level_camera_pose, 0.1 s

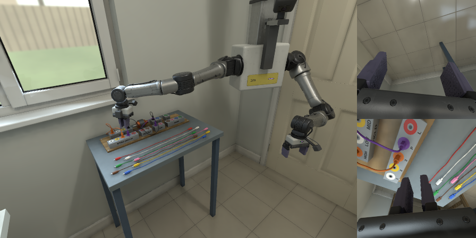R -318 433 870, -4 100 -4, 96 3 -27, 17. L 588 606 784, 0 100 0, -99 0 -15, 94. Base. Camera 1371, -2 43 90, 100 5 0
R420608468496600496596503473017 L647651446500600500401500485094 B500500500

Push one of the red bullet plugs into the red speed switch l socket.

R422610462486596475590502457017
